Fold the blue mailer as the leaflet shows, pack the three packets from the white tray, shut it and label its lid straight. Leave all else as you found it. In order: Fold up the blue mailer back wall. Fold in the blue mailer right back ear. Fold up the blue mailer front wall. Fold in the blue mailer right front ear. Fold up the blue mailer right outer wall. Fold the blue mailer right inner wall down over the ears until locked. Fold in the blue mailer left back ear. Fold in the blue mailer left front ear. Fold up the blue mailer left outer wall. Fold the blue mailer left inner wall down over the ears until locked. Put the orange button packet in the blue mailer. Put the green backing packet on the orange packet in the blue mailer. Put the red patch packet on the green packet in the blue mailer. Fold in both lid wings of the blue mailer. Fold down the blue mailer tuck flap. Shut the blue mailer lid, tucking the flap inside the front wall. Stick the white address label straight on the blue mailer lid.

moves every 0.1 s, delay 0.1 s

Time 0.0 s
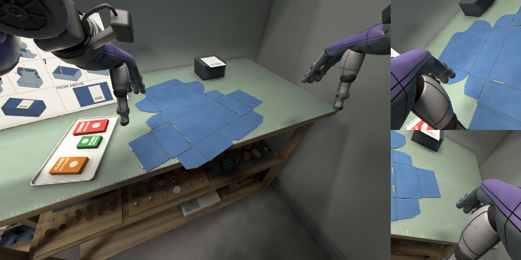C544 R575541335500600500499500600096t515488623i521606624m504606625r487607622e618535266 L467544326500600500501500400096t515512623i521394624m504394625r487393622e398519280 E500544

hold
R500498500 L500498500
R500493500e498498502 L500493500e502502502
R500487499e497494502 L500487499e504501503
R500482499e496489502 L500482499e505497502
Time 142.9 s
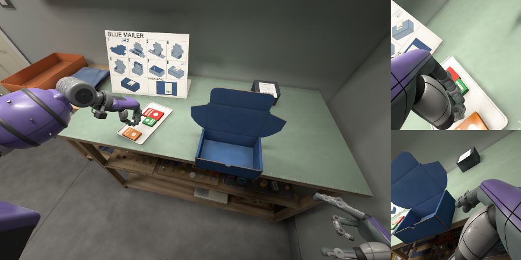C549 R578601272412534533535500594096t515488623i524606624m506607625r490540566e588566167 L445605355499600501434500424000t516463621i521450623m504446623r488442621e390557275 E513550

Lt499503503i500498503m500502502r500504500
Lt500496501i500503501m500505500r500505500
L500500500500500500500t500494500i500504500r500504500
Lt500494500
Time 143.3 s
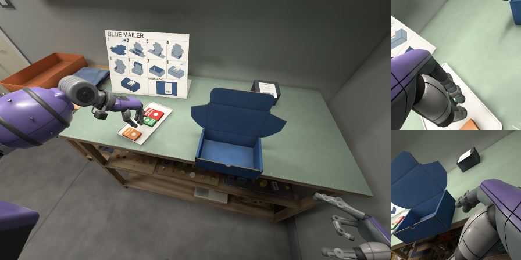C549 R578601272412534533535500594096t515488623i524606624m506607625r490540566e588566167 L446605355500600501433501426001t515464624i521448626m504449625r488448622e391558275 E513550

Lt500495500
Lt500495500
L502500499500501500500
L509498495500505500500t501491497i499506498m500503499
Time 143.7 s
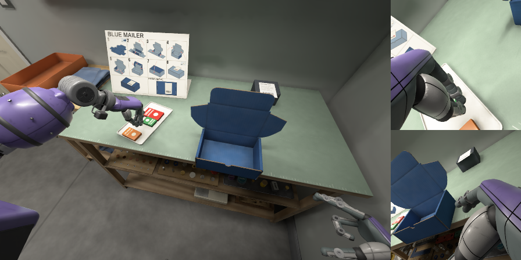C549 R578601272412534533535500594096t515488623i524606624m506607625r490540566e588566167 L446605355500600501432501427000t515460625i521449626m504449625r488449622e391558275 E513550

L517495491500509500500t502484493i499510496m500505498
L520494490499511500500t502485494
L522494489499512500500t501495498i499505498m500501500
L528493486500515500500t501498500i499503499m500499500
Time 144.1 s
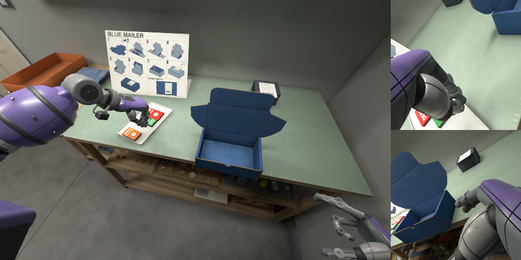C549 R578601272412534533535500594096t515488623i524606624m506607625r490540566e588566167 L455603351500600500422500438000t515457623i522449626m504451625r488449622e392559277 E513550

L532492484500517500500t500499499i500502499
L535491482500519500500
L536491482500519500500
L539492482499519500500
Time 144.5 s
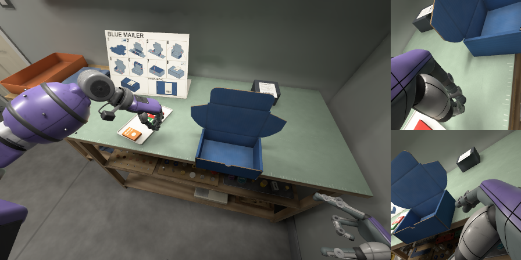C549 R578601272412535533535500594096t515488623i524606624m506607625r490540566e588566167 L469599344500600501408500461000t515459623i522449625m504450625r488449622e398562282 E513550

L542493483499518500500
L546494485500515499500
L550496486500513499500
L552499488499509500500
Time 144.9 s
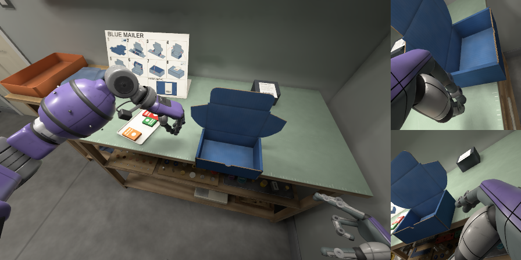C549 R578601272412535533535500594096t515488623i524606624m506607625r490540566e588566167 L489596337500600500401500484000t515459623i522449625m504451624r488449622e410567291 E513550

L552501491500506500500
L552502492500505500500i499503499
L552503492500504500500t501497500
L552503493500504499500
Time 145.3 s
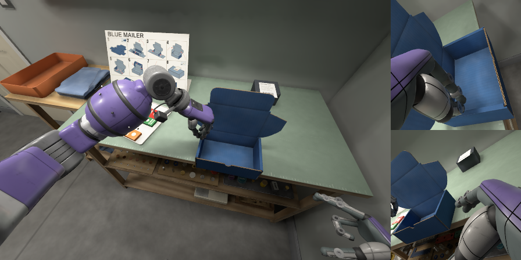C549 R578601272412535533535500594096t515488623i524606624m506607625r490540566e588566167 L512597333499600500400499492000t515459624i521449625m504451624r488449622e427572299 E513550

L551505493500504499500
L545513494500504500500
L535523495501504500500
L519532498501504499500
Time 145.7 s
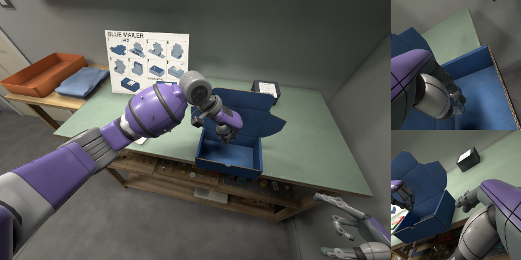C549 R578601272412535533535500594096t515488623i524606624m506607625r490540566e588566167 L531603331499600500400499498000t515459624i521449625m504450625r488449622e443574302 E513550

L506537501500503499500
L500537502500502499500
L499534501500502500500
L500525500
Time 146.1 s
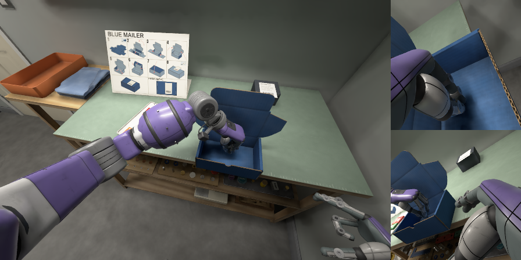C549 R578601272412535533535500594096t515488623i524606624m506607625r490540566e588566167 L532618331500600499400500502000t515459624i521449625m504450625r488449622e445579299 E513550

L500516500
L499508500
hold
hold
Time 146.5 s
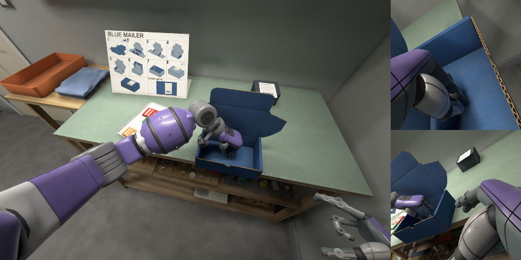C549 R578601272412534533535500594096t515488623i524606624m506607625r490540566e588566167 L532622331500600500400500503000t515458624i521449625m504451625r488449622e445580298 E513550

Lt501489496i499508497m501503499
Lt502482492i499512495m501505498
Lt503480491i498513494
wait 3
Lm500505497
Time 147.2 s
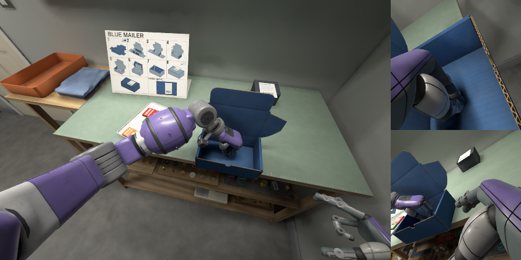C549 R578601272412534533535500594096t515488623i524606624m506607625r490540566e588566167 L532622331500600500400500503000t513456623i518448625m504451624r488449622e445580298 E513550

hold
Lt504483492i502513495
Lt503490496i502509497m500502499
Lt502500499i502503499m500499500
Lt501502500i500501500m500499501
hold
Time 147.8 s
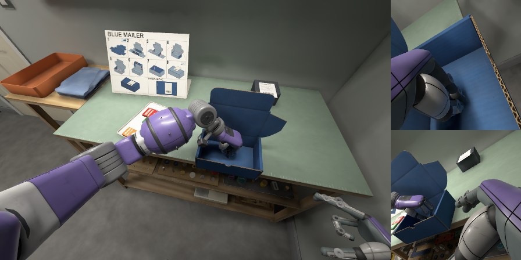C549 R578601272412534533535500594096t515488623i524606624m506607625r490540566e588566167 L532622331500600500400500502000t514458623i521449626m504450625r488449622e445580298 E513550

hold
Lt500499499
hold
hold
Lm500501499
Lt501498500i500502499
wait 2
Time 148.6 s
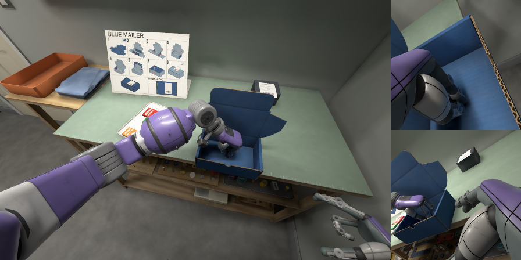C549 R578601272412534533535500594096t515488623i524606624m506607625r490540566e588566167 L532622331500600500400500503000t514459623i522450626m504451625r488449622e445580298 E513550

hold
Li499502499
hold
hold
hold
hold
hold
hold
hold
hold
hold
Lt501497499
hold
hold
Lt501498500
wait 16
Lt501498499
hold
hold
hold
hold
L500484500i500502500
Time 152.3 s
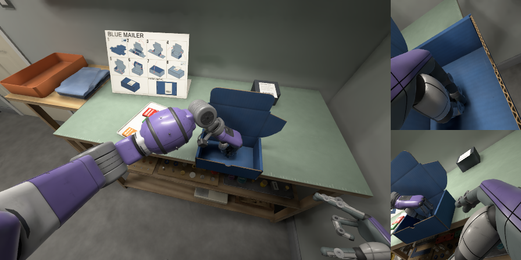C549 R578601272412534533535500594096t515488623i524606624m506607625r490540566e588566167 L532622331500600500400500503000t514459623i521449625m504451625r488449622e445580297 E513550

L500468499500498500500t500508501i500492502m500490502r499491502
L500460499501497500500t500528503i501475503m499476503r499476503
L499462498500498500500t501540502i500457500m500459502r499458500
L493462500500498500500t500537500i500464500m501468500r501466499
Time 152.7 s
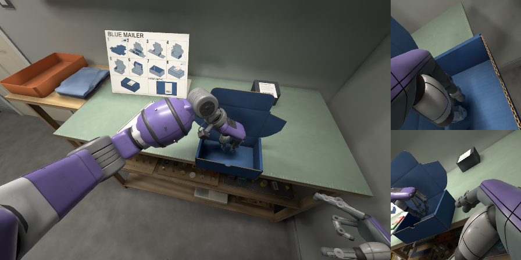C549 R578601272412534533535500594096t515488623i524606624m506607625r490540566e588566167 L532607331500600500400500500037t514481626i522430629m503428628r486426625e444576301 E513550

L483467501i499476498
L469478504i500487497m501489498r501491498
L456490506499501500500t501503499i500492497
L450497507499502500500i500492497
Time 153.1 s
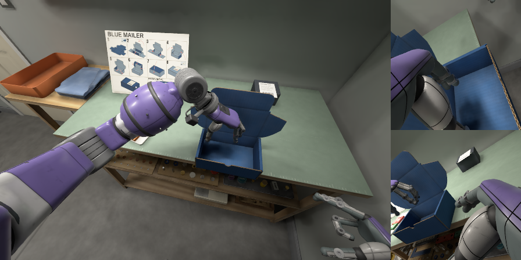C549 R578601272412534533535500594096t515488623i524606624m506607625r490540566e588566167 L520597332500600500400500499082t515503625i521407628m504405626r488404622e434573301 E513550

L449498508500502500500
L450498508500503500500i500497499
L450498507
L450498508499503500500
